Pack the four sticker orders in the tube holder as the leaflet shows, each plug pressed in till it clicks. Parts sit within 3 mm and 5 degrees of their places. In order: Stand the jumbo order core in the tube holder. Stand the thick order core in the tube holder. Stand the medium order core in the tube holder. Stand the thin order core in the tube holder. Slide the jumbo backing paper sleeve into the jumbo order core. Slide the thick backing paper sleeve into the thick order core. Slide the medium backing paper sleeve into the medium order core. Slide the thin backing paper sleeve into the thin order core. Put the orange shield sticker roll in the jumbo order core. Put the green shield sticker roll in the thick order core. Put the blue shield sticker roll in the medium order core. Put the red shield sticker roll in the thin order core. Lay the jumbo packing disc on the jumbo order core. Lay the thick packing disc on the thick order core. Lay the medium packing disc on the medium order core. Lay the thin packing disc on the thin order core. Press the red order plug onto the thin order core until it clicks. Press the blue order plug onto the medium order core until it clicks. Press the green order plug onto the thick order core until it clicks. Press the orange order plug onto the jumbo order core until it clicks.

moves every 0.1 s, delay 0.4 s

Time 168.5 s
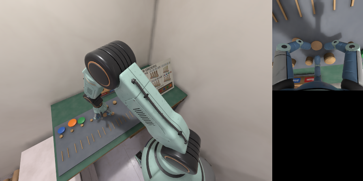C551 R435670328500600500401500511040t500472633i524514632m476514632e479537303

hold
Rt500506500i496498500m504498500
hold
Ri496498500m504498500
Rt500503500i496498500m504498500
Ri496498500m504498500
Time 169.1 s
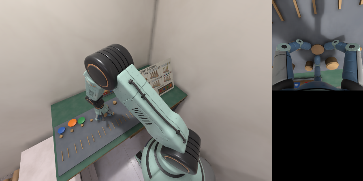C551 R435673328500600500401500511040t500472632i524514632m476514632e478538304

Rt500498500i496498500m500501500
Rt500499499i498499499m502499499
Rt500502498i496497497m505498497
hold
Rt500503499i496498498m506497498
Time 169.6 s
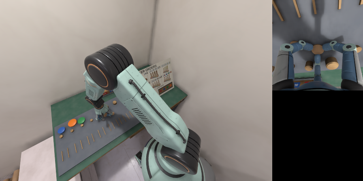C551 R435673328500600500401500511029t500478633i519511633m480511633e478538303

R500497500i495498498m505497498
R500492500
R500485502
R500478506500499500500
R500471516500497500500
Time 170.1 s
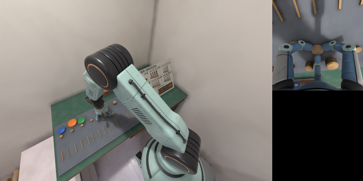C551 R435672328500600500401500511029t500477632i519510632m480511633e479538303

R500465529500495500500
R500465540500494500500
R500468547500493500500
R500472550500492500500
R500475553500491500500
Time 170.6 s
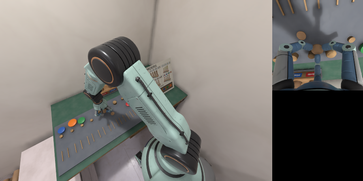C551 R435659335500600500400500507029t500477632i519510632m480511633e485532303

R500478554501491499500
R500480554501491499500
R500482554501492500500
R500483555501493500500
R500486553501494500500
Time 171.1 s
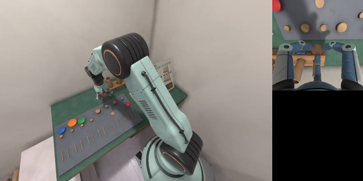C551 R435644362500600500400500492029t500477632i519510632m480511633e489535312

R500490548500495500500
R500494539500496500500
R500498527
R499500515
R499501506
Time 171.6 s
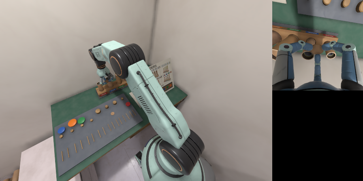C551 R435635391500600499402500479029t500477632i519510632m480511633e488550326

hold
R500500500
hold
hold
hold
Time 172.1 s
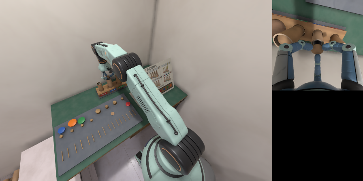C551 R435635399500600500403500477029t500477632i519510632m480511633e487558331

hold
R500504499
R500507499
R500508499
R500507500
R500505500
R500504500
hold
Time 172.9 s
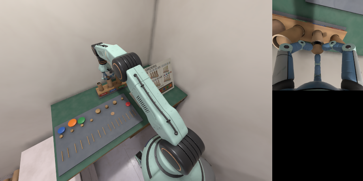C551 R435636399500600500403500477029t500477632i519510632m480511633e487558331

hold
hold
Rt500502499i498499499m503498498
Rt500501500i499500500m501500500
Rt500498500i502501500m498501500
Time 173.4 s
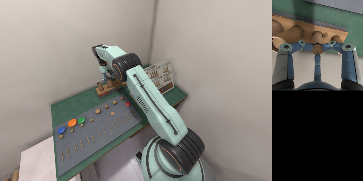C551 R435639399500600500403500477029t500477632i519510632m480511633e486558331

Rt500495500i504502500m496502500
Rt500493500i507504500m494503500
Rt500496500i505503500
Rm498502500
Ri501501500
hold
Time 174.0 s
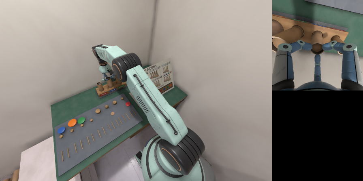C551 R435639399500600500403500477034t500474632i521512633m478512633e486558331

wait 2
R500491497t500503500i497499499m503498499
R501484491500499500500t500508497i490494495m510494495
R505489475500497500500t500504499i495497498m505497498
R508500459500495500500t500509496i489493494m511493494
R510507449500494500500t500500501i499499501m501499501
R511512445500493500500t500497502i504503503m496502503
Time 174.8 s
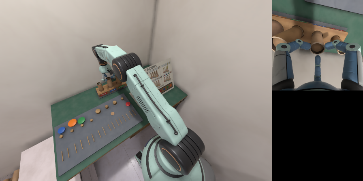C551 R435637398500600500403500477039t500472632i524514632m476514632e487555329

R512516443500491500500t500495503
R511518443499491500500
R511520444499491499500i502501501
R511523446499490499500
R510526447499491500500
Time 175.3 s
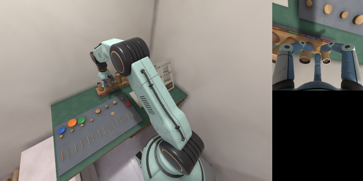C551 R440639374500600501406500467028t500476632i518511631m482511631e492534314

R509528450499492500500
R508531457500494500500
R507531466500495500500
R504527479
R502520490499499500500
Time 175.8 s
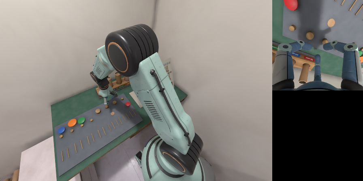C551 R446651344500600500413500451034t500475633i521513632m479512632e493526303

R501511497
R500503499
hold
R500500500
hold
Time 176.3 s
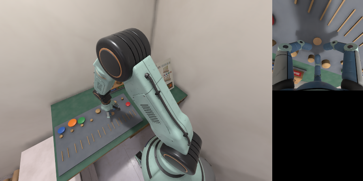C551 R448665330500600500416500445034t500475633i521513632m479512632e488529303

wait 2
R502510500
R504519500
R504519500
R502514500
R501508500
hold
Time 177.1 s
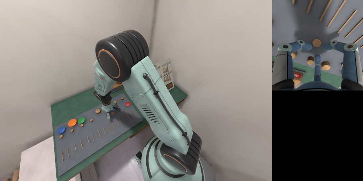C551 R448667331500600500416500445034t500475633i521513632m479512632e487530304

hold
Rt500505500i496498500m504498500
hold
hold
Rt500503501i497498501m504498501
